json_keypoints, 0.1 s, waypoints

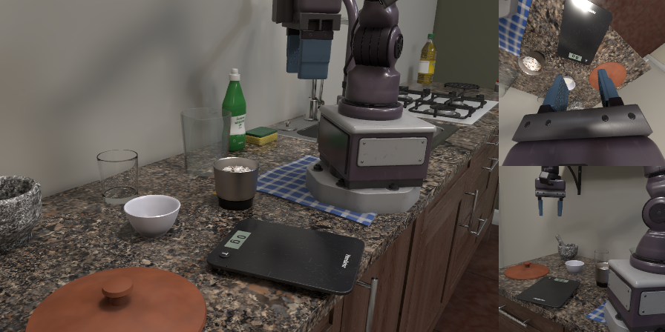R 218 268 302, 0 -1 -100, -1 100 -1, 50. Camera 393 879 372, -15 -93 -32, -99 15 2
{"arm": {"points": [217.7, 269.2, 422.2, 218.5, 233.3, 302.4, 217.5, 303.6, 302.0]}}

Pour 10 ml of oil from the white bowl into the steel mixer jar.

{"arm": {"points": [248.7, 265.4, 390.7, 254.2, 226.7, 273.3, 248.1, 286.7, 268.8]}}
